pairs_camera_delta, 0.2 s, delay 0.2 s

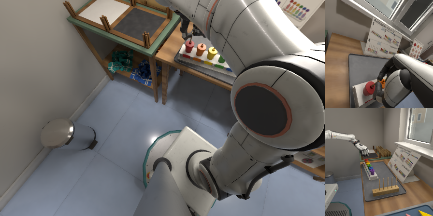R 149 -351 586, 9 27 96, 92 -39 3, 0, tips 25 53 155, 26 80 156, 9 63 96, -14 58 85, -30 57 77. Base. Camera 550, 0 -37 -93

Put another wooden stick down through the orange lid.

position x=+34 y=+0 z=-42 grip=+9 thumb thumb_x=+0 thumb_y=-8 thumb_z=+0 index index_x=-1 index_y=+8 index_z=+0 middle middle_x=+0 middle_y=+1 middle_z=+6 ring ring_x=+0 ring_y=+0 ring_z=+3 little little_x=+0 little_y=-1 little_z=+6 | base forward=+0 left=+0 turn_left=+0.0
